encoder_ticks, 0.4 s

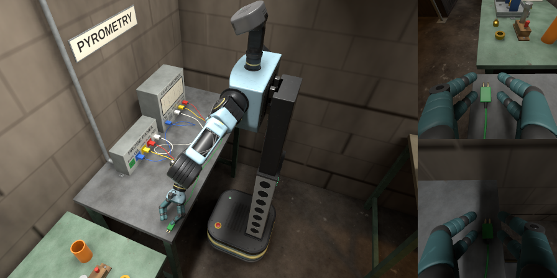R joints 37 55 -101 121 24 -114 -97, 221 -348 916, 1 -76 -65, -100 -1 -1, 33, tips 19 -25 131, 19 24 131, -19 25 131, -19 -25 131. L joints 44 79 -109 117 18 -91 -108, 223 507 915, 1 78 -63, 100 -1 0, 32, tips 19 24 131, 19 -24 131, -19 -25 131, -19 25 131. Torso joints 868. Base. Camera -180 979 1988, 29 -65 -70, -92 -40 -1
2465,2675,897,3425,2321,749,947,33,19,-25,131,19,24,131,-19,25,131,-19,-25,131,2551,2942,804,3380,2253,1018,821,32,19,24,131,19,-24,131,-19,-25,131,-19,25,131,868,0,0,2048

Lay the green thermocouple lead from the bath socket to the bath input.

2461,2677,898,3423,2323,754,949,33,19,-25,131,19,24,131,-19,25,131,-19,-25,131,2551,2943,804,3377,2255,1020,820,32,19,24,131,19,-25,131,-19,-25,131,-19,25,131,868,0,0,2048
